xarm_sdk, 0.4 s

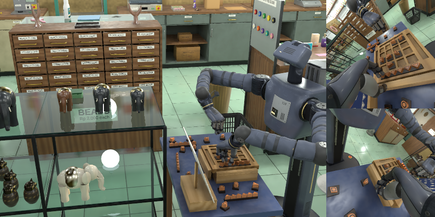R 392 -151 885, 0 1 -100, -31 95 1, 0, tips 15 41 124, 24 50 125, 6 50 125, -10 40 63, -21 39 56. L 511 127 889, 3 -2 -100, -1 100 -2, 25, tips 15 -27 124, 24 -67 126, 6 -67 125, -10 -40 66, -21 -39 59. Camera 1412 1379 1828, -38 -83 -41, -91 42 0
right.set_servo_cartesian([392.0, -151.3, 885.0, 179.4, 0.4, -162.0])
right.set_gripper_position(0)
right.move_thumb(14.9, 41.5, 124.3)
right.move_index(23.7, 50.3, 125.3)
right.move_middle(6.4, 50.3, 125.0)
right.move_ring(-9.7, 40.2, 62.6)
right.move_little(-20.9, 39.2, 56.2)
left.set_servo_cartesian([511.5, 126.8, 888.8, -179.1, 1.5, -179.2])
left.set_gripper_position(221)
left.move_thumb(15.0, -26.9, 124.2)
left.move_index(23.8, -66.9, 125.7)
left.move_middle(6.0, -66.8, 124.9)
left.move_ring(-9.9, -40.1, 65.9)
left.move_little(-21.5, -39.3, 59.2)

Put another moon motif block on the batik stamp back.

right.set_servo_cartesian([395.3, -175.8, 871.9, 179.4, 0.4, -169.5])
right.set_gripper_position(179)
right.move_thumb(14.9, 28.1, 124.4)
right.move_index(23.9, 65.5, 125.6)
right.move_middle(6.5, 66.0, 124.9)
right.move_ring(-9.7, 41.2, 65.0)
right.move_little(-21.4, 39.3, 60.0)
left.set_servo_cartesian([511.1, 126.3, 889.1, -179.1, 1.5, -179.2])
left.set_gripper_position(222)
left.move_thumb(15.2, -26.9, 124.2)
left.move_index(23.8, -67.0, 125.7)
left.move_middle(6.0, -66.9, 124.8)
left.move_ring(-9.9, -40.0, 65.6)
left.move_little(-21.2, -39.2, 58.6)
